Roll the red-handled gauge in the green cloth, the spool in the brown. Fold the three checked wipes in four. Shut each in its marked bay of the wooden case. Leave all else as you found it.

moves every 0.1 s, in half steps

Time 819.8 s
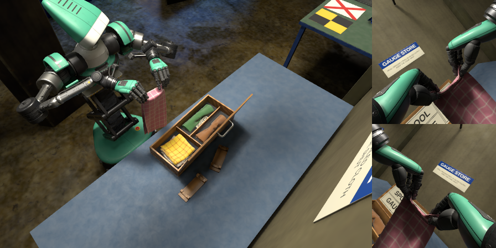C555 R455714436564574481571433480000t515538626i520551626m503548626r488547622l473549609e332716416 L472713454525574438472567569000t515460625i522447626m503450626r487453622l473451610e477746564

hold
hold
hold
hold
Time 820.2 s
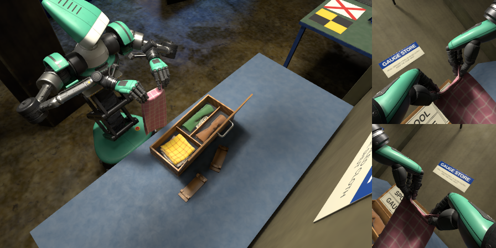C555 R456714436564574481571433480000t515538626i520551626m503548626r488547622l473549609e332716416 L472713454525574438472567569000t515460625i522447626m503450626r487453622l473451610e477746564

hold
hold
hold
hold
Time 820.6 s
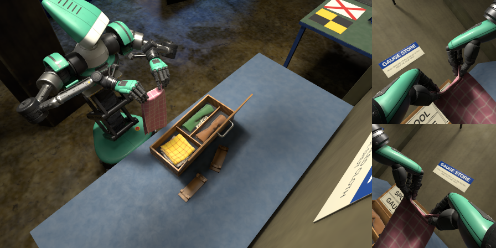C555 R456714436564574481571433480000t515538626i520551626m503548626r488547622l473549609e332716416 L472713454525574438472567569000t515460625i522447626m503450626r487453622l473451610e477746564

hold
hold
hold
R503498497 L503500497
R511498494500498500500 L509500495500498500500
